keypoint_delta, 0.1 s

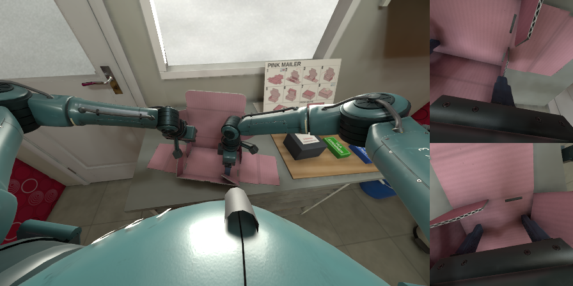R 56 519 341, -1 100 0, -11 0 -99, 84. L -117 446 414, 8 89 46, -99 1 15, 0. Base. Head 7 49. Camera 534, 0 75 66, 100 0 0

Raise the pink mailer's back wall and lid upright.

R502491498502499508501501496 L499515507496502498496502498 B500500500 E501500
